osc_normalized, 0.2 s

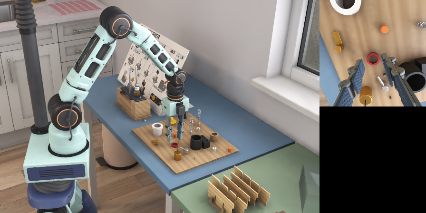R 454 151 49, 1 0 -100, 91 40 1, 39. Base. Camera 188 -1323 1001, 12 87 -48, 99 -13 1

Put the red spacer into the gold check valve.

[-0.001, -0.002, -0.023, 0.000, 0.000, 0.000, 0.44, 0.000, 0.000, 0.000]
